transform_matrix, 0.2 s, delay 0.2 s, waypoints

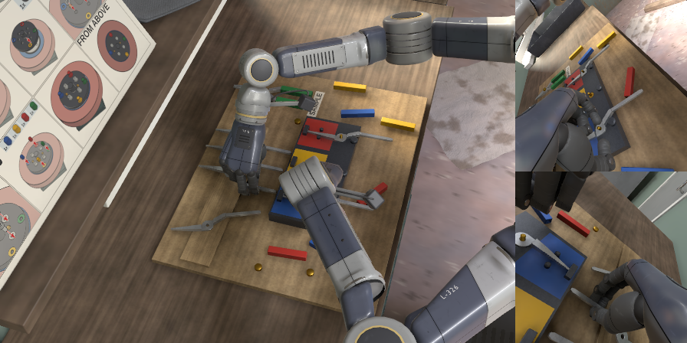R 596 34 31, 0 0 -100, -1 100 0, 2, tips 16 38 124, 24 55 125, 8 54 126, -10 41 57, -21 41 52. L 437 75 70, 3 0 -100, -4 100 0, 12, tips 17 -28 106, 18 -66 108, 6 -43 74, -10 -40 66, -21 -39 60. Base. Camera 267 815 1094, 24 -59 -77, -95 -32 -5
right matrix: -1.000 -0.011 0.002 0.596 -0.011 1.000 0.004 0.034 -0.002 0.004 -1.000 0.031; gripper: 0.002; thumb: 0.016 0.038 0.124; index: 0.024 0.055 0.125; middle: 0.008 0.054 0.126; ring: -0.010 0.041 0.057; little: -0.021 0.041 0.052
left matrix: -0.999 -0.038 0.034 0.437 -0.038 0.999 -0.001 0.075 -0.034 -0.002 -0.999 0.070; gripper: 0.012; thumb: 0.017 -0.028 0.106; index: 0.018 -0.066 0.108; middle: 0.006 -0.043 0.074; ring: -0.010 -0.040 0.066; little: -0.021 -0.039 0.060
base: 0.000 0.000 0.000

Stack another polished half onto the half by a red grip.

right matrix: -1.000 -0.002 0.002 0.596 -0.002 1.000 -0.005 0.034 -0.002 -0.005 -1.000 0.071; gripper: 0.000; thumb: 0.017 0.058 0.117; index: 0.022 0.046 0.122; middle: 0.006 0.044 0.121; ring: -0.010 0.043 0.056; little: -0.021 0.042 0.051
left matrix: -0.985 -0.169 0.015 0.487 -0.169 0.986 0.001 0.145 -0.015 -0.002 -1.000 0.070; thumb: 0.017 -0.028 0.107; middle: 0.006 -0.043 0.075; ring: -0.010 -0.041 0.066; little: -0.020 -0.039 0.060
